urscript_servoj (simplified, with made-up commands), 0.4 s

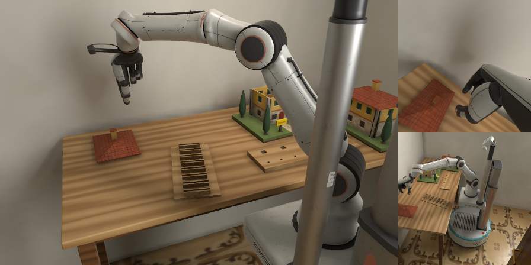R joints -39 30 64 -45 68 28, 681 418 200, 1 0 -100, 100 1 1, 22, tips 21 36 176, 21 97 178, 9 62 105, -14 57 94, -30 56 85. Torso joints 374. Base. Camera -460 531 621, 84 -29 -46, -34 -94 -3
servoj([-0.6812, 0.5296, 1.1094, -0.7860, 1.1880, 0.4907])
rq_move(213)
set_thumb([0.021, 0.036, 0.176])
set_index([0.021, 0.097, 0.178])
set_middle([0.009, 0.062, 0.105])
set_ring([-0.014, 0.057, 0.094])
set_little([-0.030, 0.056, 0.085])
set_torso([0.374])
set_base([0.000, 0.000, 0.0000])

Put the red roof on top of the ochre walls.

servoj([-0.7364, 0.6847, 1.0243, -0.8094, 1.1420, 0.6036])
set_thumb([0.021, 0.035, 0.176])
